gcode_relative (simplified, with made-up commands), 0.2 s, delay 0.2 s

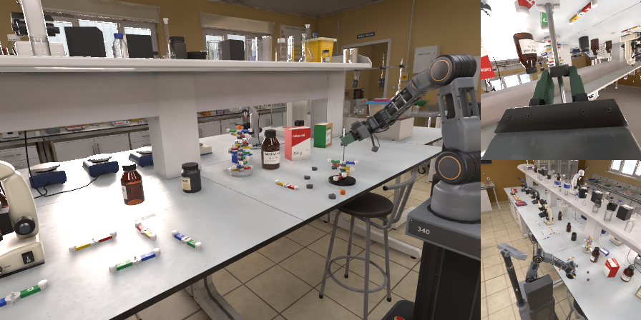R 2 -460 1105, 55 -67 -50, 77 63 0, 28. Base. Camera 1147 226 1369, -59 -76 -26, -78 62 -5

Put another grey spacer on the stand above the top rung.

G91 G1 X0.2 Y1.0 Z-20.3 A0.0 B0.0 C0.0 S0.0
